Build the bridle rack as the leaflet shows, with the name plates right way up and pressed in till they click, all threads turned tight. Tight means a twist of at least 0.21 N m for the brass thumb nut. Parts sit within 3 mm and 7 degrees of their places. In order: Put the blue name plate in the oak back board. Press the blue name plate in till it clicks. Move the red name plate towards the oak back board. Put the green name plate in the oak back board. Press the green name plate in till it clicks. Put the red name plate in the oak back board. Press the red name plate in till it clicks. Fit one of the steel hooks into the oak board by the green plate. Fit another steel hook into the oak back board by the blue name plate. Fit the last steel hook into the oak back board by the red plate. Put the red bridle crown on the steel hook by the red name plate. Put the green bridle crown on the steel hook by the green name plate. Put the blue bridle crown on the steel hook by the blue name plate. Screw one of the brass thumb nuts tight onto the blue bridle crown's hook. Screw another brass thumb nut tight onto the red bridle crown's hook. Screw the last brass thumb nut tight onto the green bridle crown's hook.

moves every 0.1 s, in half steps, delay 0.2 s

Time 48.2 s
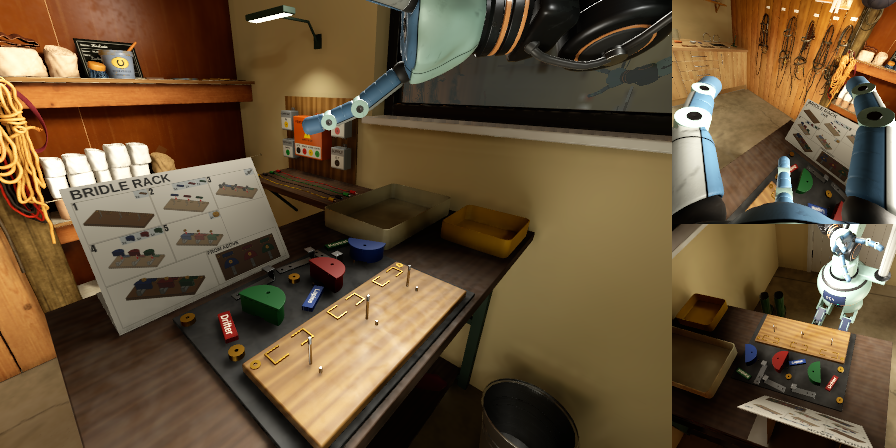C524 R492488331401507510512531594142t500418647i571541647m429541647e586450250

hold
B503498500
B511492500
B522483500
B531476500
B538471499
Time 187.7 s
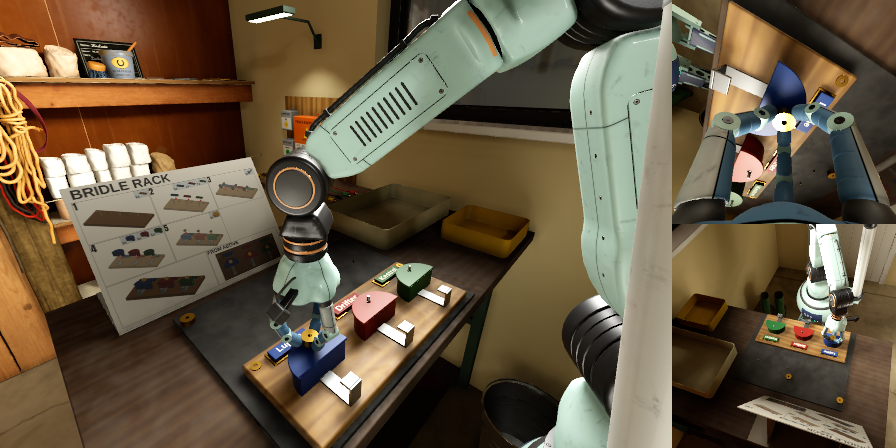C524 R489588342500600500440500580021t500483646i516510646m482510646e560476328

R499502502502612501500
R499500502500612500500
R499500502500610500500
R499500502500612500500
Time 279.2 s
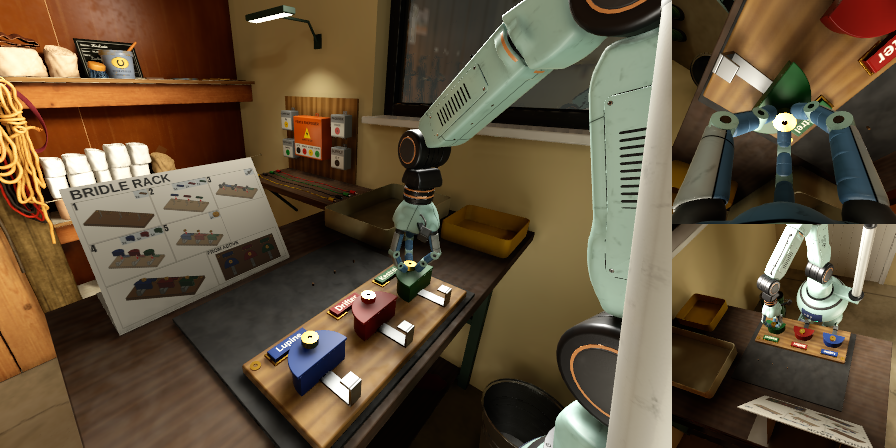C524 R541588397500600500424500565021t500482645i517508646m483510646e568475331

R500498500502612501500
R499498502502612501500
R501498503500614500500
R502498501500614500500
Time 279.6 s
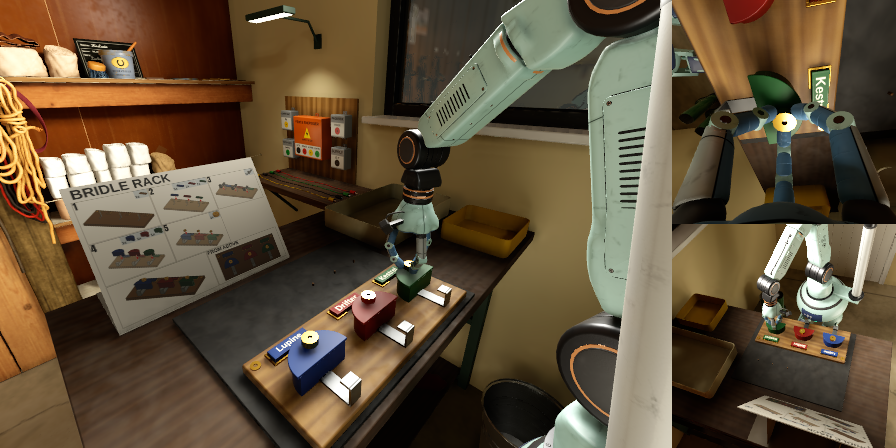C524 R541588397500600500496500600021t500482645i517508646m483510646e568475331

R502498501500612500500
R502498501500612500500
R502498501500612500500
R500498500500610500500
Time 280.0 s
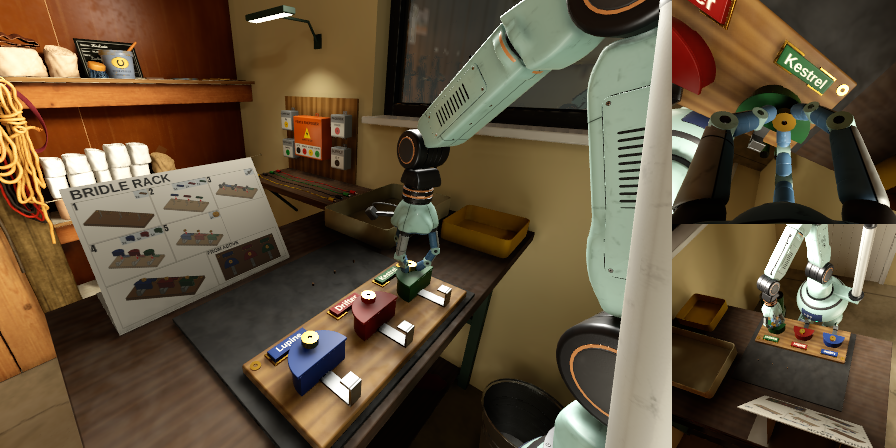C524 R541588397500600500572500569021t500482645i516508646m482509646e568475331

R500498500500610500500i487500495
R502498501501612498500
R502498501501612498500
R501498498500612500500
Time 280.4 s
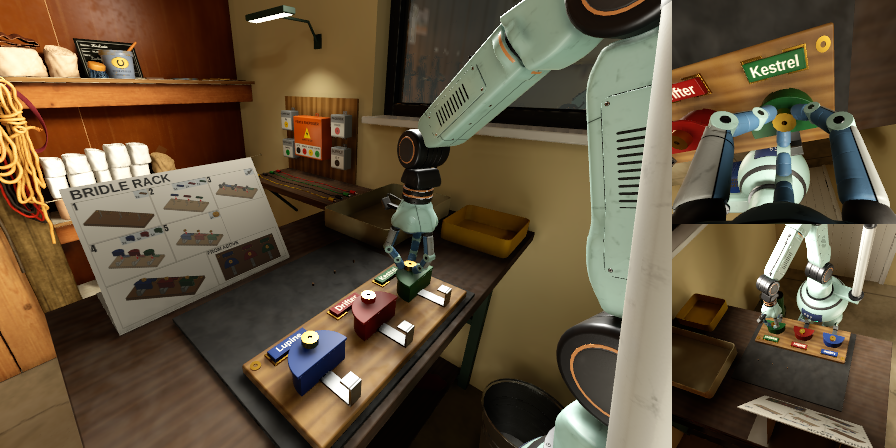C524 R541588397500600500600500494021t500482645i516508646m482510646e568475332

R501498498502604501500
R500498500500566500500
R500496500500526500500
Rm511495495
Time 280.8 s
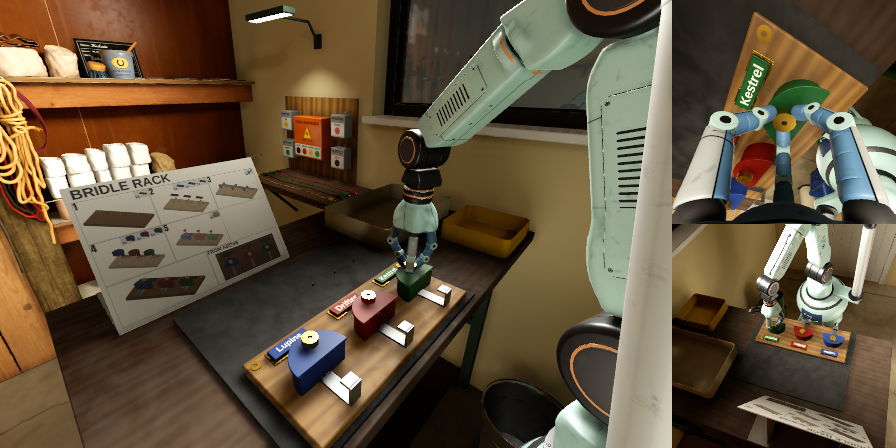C524 R541588398500600500564500423021t500482645i516509646m482509646e568475331

Rt500503499i490499496m510496496
R498498499
hold
Rt500502499i495499498m505497498
R501498498500496500500t500500499i499500500m500499500
R499498497500472500500t500498500i502501500m498501500
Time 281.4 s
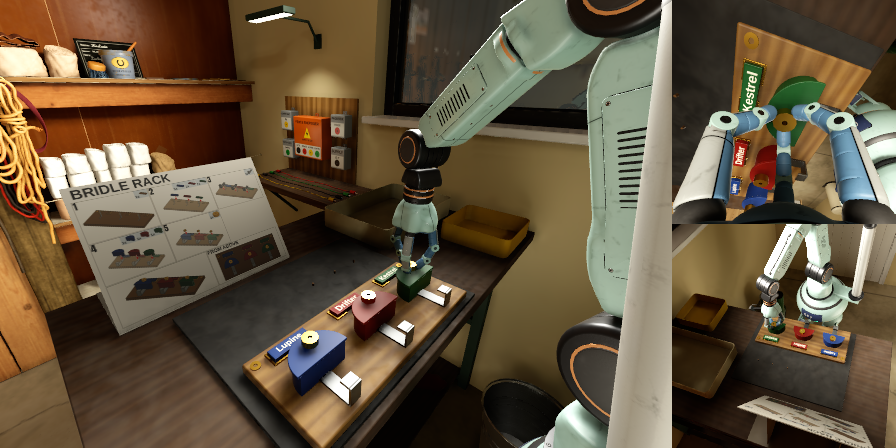C524 R541588398500600500555500417022t500482646i516510646m482510646e568475331

R498498499500430500500t500496500i503502500m497502500
R498498499500398500500
R500500500500388500500
R500500500500390500500t500499500i502501500
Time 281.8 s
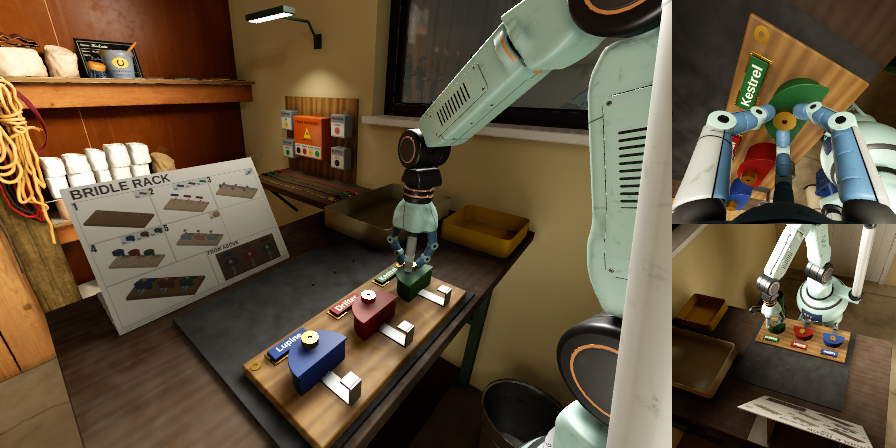C524 R541588397500600500574500433026t500480646i518511647m480510646e568475331

R500500500500388500500t500499501
R501500498500388500500t500498501i502501500m500501500
R501500498500388500500
R501500498500388500500
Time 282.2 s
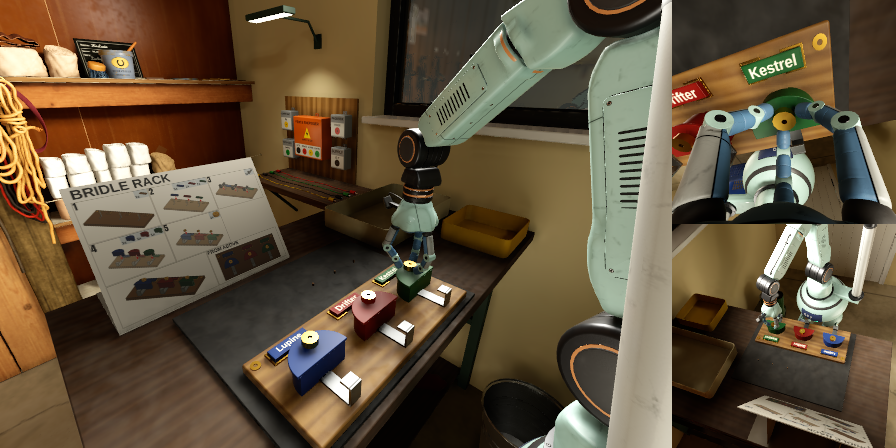C524 R541588397500600500600500510031t500477646i520512646m478512647e568475331

R500500500500388500500t500499500
R500500500500388500500
R500500500500388500500
R501500498500388500500
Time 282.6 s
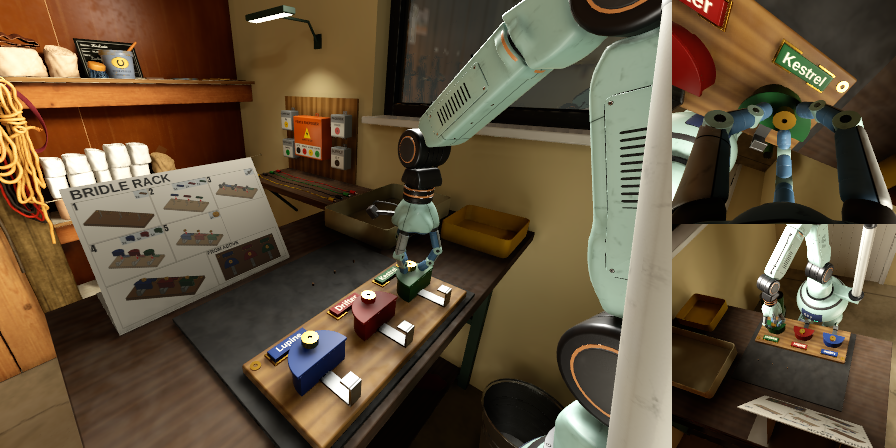C524 R541588397500600500560500580033t500476646i521512646m479512647e568475331

R501500498500390500500
R502500501498388499500
R502500501498388499500
R502500501500388500500
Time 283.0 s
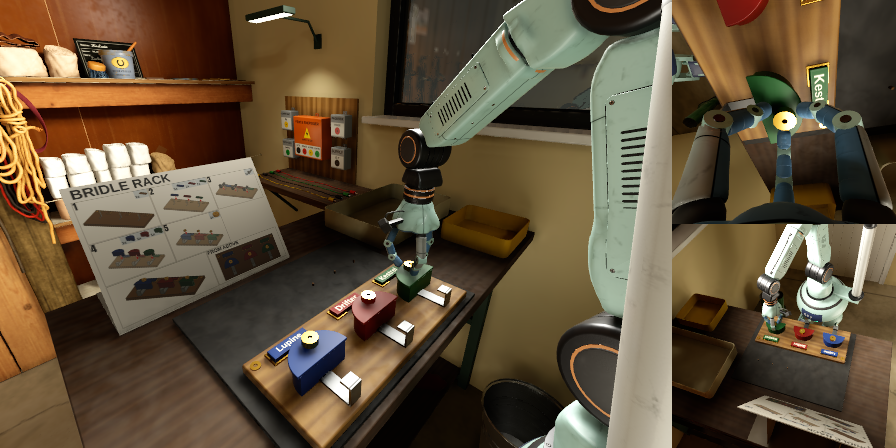C524 R541588397500600500480500598033t500475646i521512646m479512647e569475331

R500500500500388500500
R500500500500388500500
R499500502500390500500
R501500503500388500500
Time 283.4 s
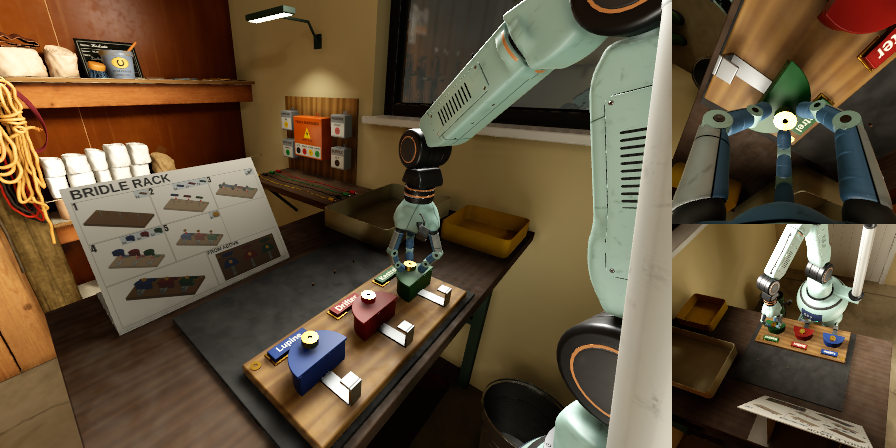C524 R541588397500600500414500551033t500475646i521512646m479512647e569475331

R502500501500388500500
R500500500500388500500
R500500500500388500500
R499500502500388500500
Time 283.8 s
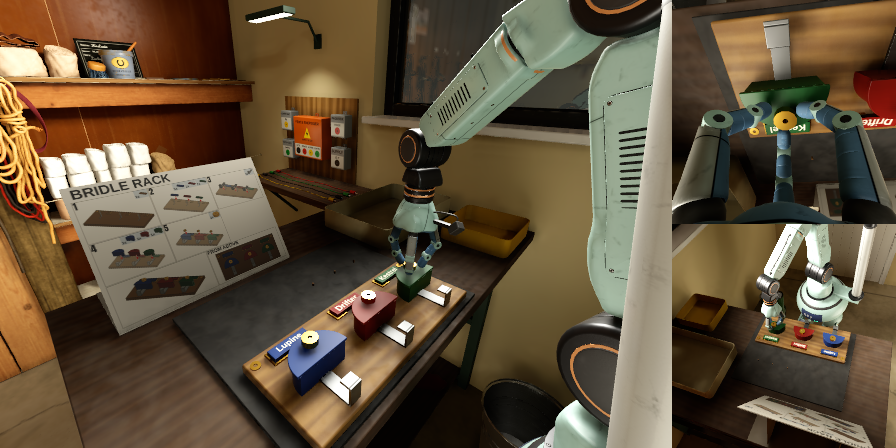C524 R541588397500600500404500471033t500475646i521512646m479512647e568475331

R499500502500388500500
R500500500500386500500
R500500500500388500500
R500500500500414500500
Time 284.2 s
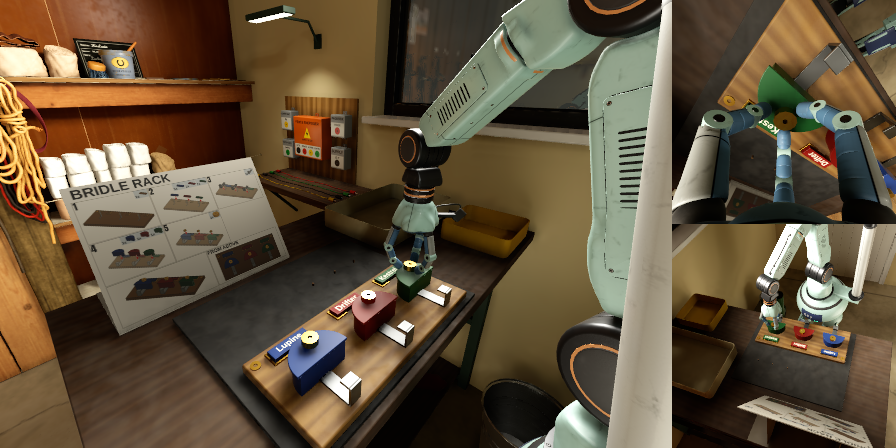C524 R541588397500600500458500409033t500475646i521512646m479512647e568475331

R498500499500458500500
R500500500500488500500
R500500500
hold
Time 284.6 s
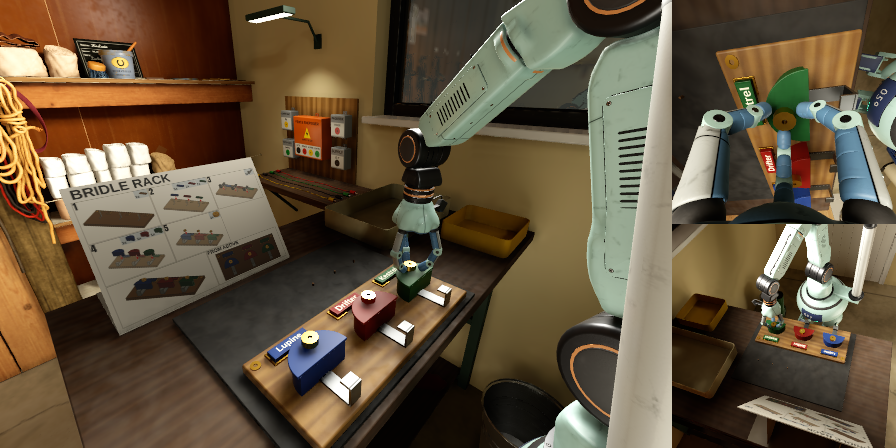C524 R541588397500600500515500401033t500475646i521512646m479512647e568475331

Rt500505500i496498500m504498500
R500500500500502500500
R500500500500504500500t500505500i496498500m504497500
R500500500500506500500t500505500i496497500m502499500
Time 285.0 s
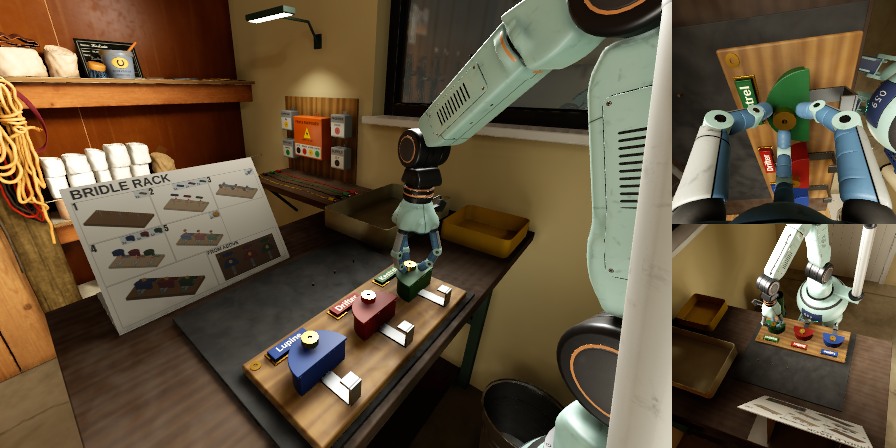C524 R541588397500600500517500401029t500478646i520512647m480512647e568475331

R500500500500532500500t500501500i499499500m502499499
R502500501500576500500t500503498i495497497m506496497
R503500499500608500500t500505497i492496496m508495496
R501500498500618500500i492497496
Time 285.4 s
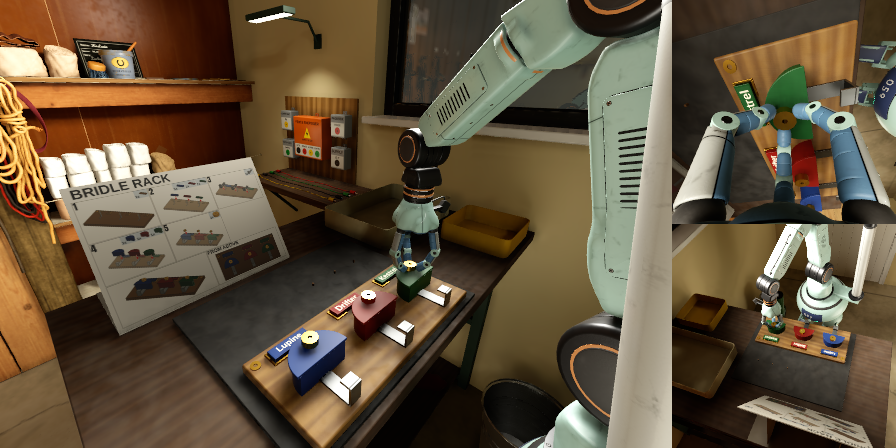C524 R541588397500600500498500400024t500481647i518510647m482511647e568475331

R500500500500622500500t500506498i491498497m509494496
R500500500500622500500t500506497i490498496m509493495
R500500500500622500500t500506497m509492495
R500500500500620500500i489498495
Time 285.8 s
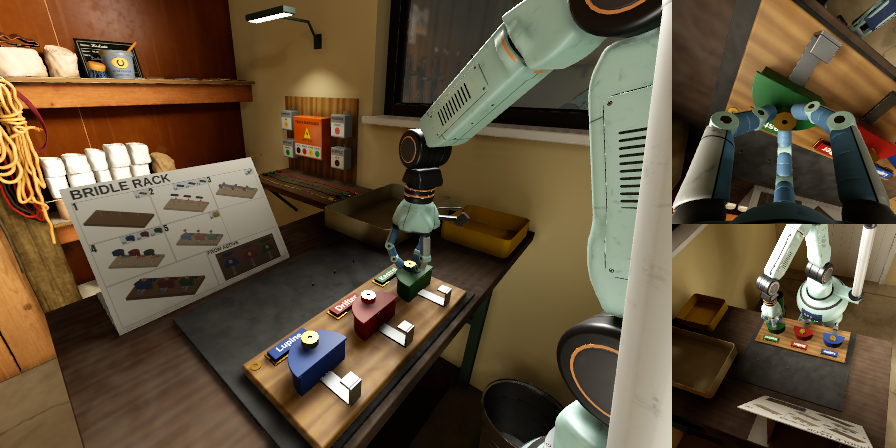C524 R541588397500600500422500437021t500482646i517508646m483511646e568475331

R498498499500620500500
R498498499500620500500
R500500500500620500500
R500498500500620500500
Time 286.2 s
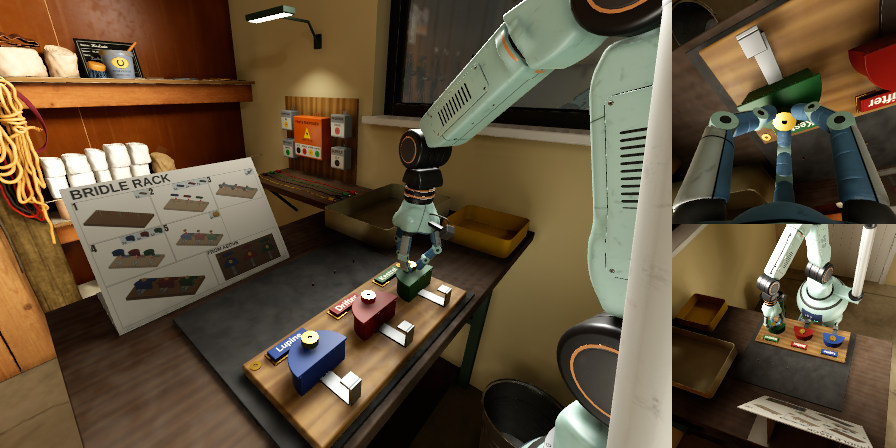C524 R541588397500600500402500522021t500482645i516508646m483510646e569475331

R499498502500620500500
R499498502500620500500
R500498500500620500500
R500498500500620500500
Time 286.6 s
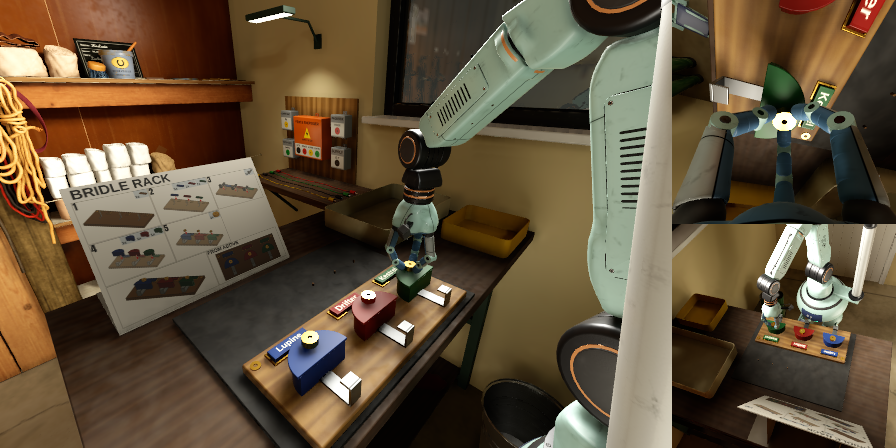C524 R541588397500600500456500590021t500482645i516508646m483510646e568475331

R500498500500620500500
R502498501500620500500i489499496
R502498501500620500500
R500498500500622500500
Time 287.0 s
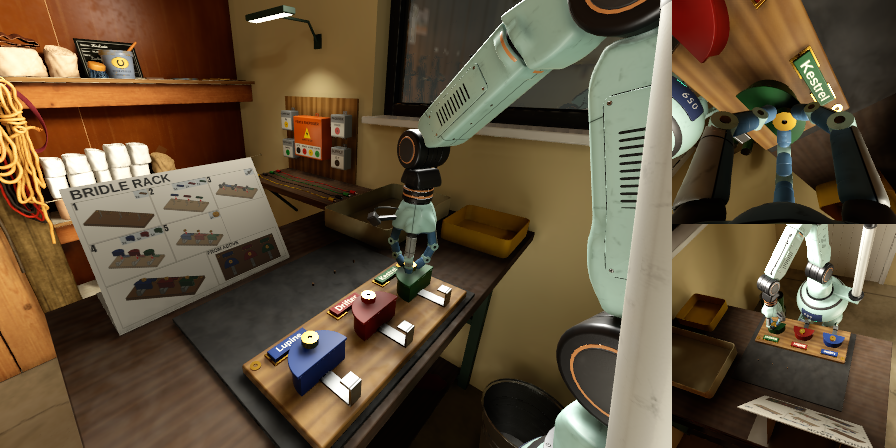C524 R541588397500600500542500591021t500482645i516508646m483510646e568475331

R502498501500622500500
R502498501500622500500
R500498500500620500500
R500498500500620500500
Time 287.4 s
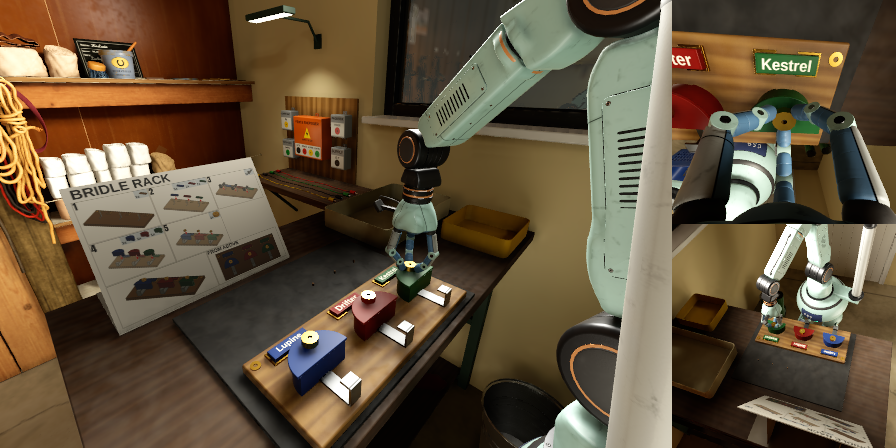C524 R541588397500600500597500523021t500482646i516509646m483510646e568475331

R502498501500620500500
R502498501501620498500
R500498500501594498500
R500498500500546500500
